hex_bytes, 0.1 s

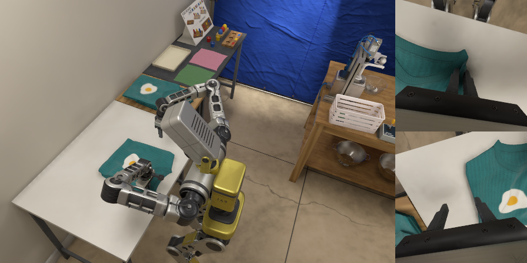R -145 1244 1159, 0 100 0, -41 0 -91, 62. L -217 1370 854, 0 100 0, -42 0 -91, 11. Base. Camera 1385, 3 73 68, 100 -4 0

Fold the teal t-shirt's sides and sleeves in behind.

8008008008008008006FB8018008057FD7F67FFE87800800800
